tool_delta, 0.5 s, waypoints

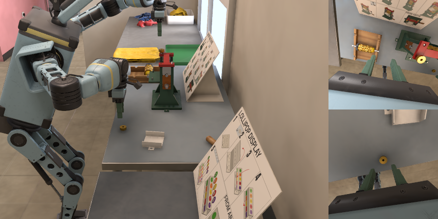R -188 676 1318, 0 100 -1, 0 -1 -100, 46. L -25 461 1834, 0 100 1, -1 1 -100, 42. Base. Camera 762, 0 45 89, 100 0 0

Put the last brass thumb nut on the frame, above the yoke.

R505501528 L502522497500500488500 B500500500
